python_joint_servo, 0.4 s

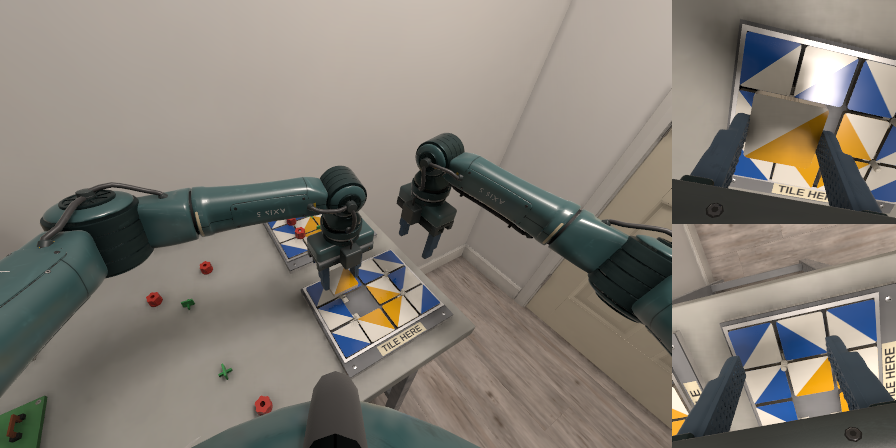R joints 65 28 -64 75 -114 96 102, 550 -174 121, 1 1 -100, -87 -49 -1, 66. L joints 76 11 -90 81 -103 86 99, 466 -9 105, 0 0 -100, 48 -88 -1, 55. Torso joints 487. Base. Head 0 42. Camera 113 -1 571, 74 0 -67, 0 -100 0
right.servo_j([1.141, 0.484, -1.122, 1.310, -1.997, 1.679, 1.778])
right.gripper.move(0.066)
left.servo_j([1.334, 0.184, -1.565, 1.410, -1.793, 1.502, 1.733])
left.gripper.move(0.055)
torso.move(0.487)
base.move(0.000, 0.000, 0.000)
head.move(-0.002, 0.741)

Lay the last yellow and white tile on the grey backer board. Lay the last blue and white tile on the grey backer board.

right.servo_j([1.137, 0.525, -1.115, 1.312, -1.988, 1.674, 1.741])
left.servo_j([1.282, 0.045, -1.599, 1.270, -1.835, 1.449, 1.745])
left.gripper.move(0.045)
head.move(-0.003, 0.740)
